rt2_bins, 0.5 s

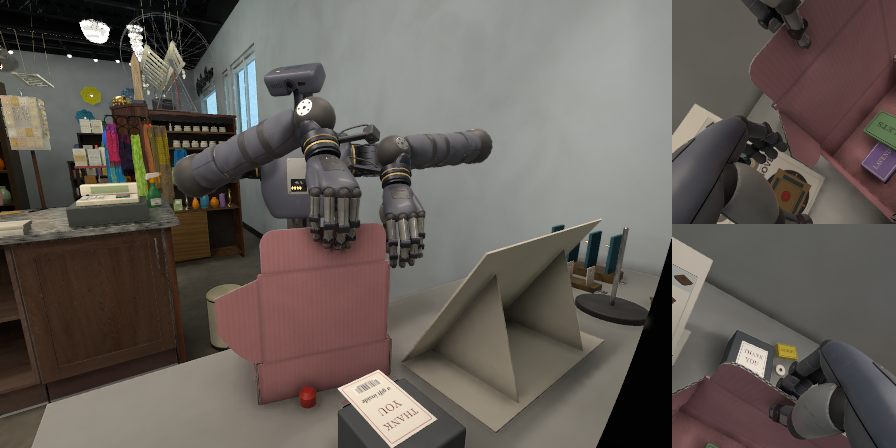R 660 17 1127, 1 0 -100, 99 15 1, 0, tips 15 39 125, 21 52 124, 4 51 126, -13 52 122, -28 51 110. L 562 134 1069, 0 0 -100, -99 15 0, 71, tips 15 -4 125, 21 -90 126, 4 -89 125, -12 -91 121, -27 -90 109. Base. Camera 1146 -72 1262, -96 15 -21, 16 99 0

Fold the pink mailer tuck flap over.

0 128 128 128 128 129 128 255 126 114 134 128 131 130 128 132 129 127 130 129 128 128 128 129 128 129 128 128 128 90 128 125 128 128 133 128 128 133 128 128 132 128 128 133 129 128 128 128
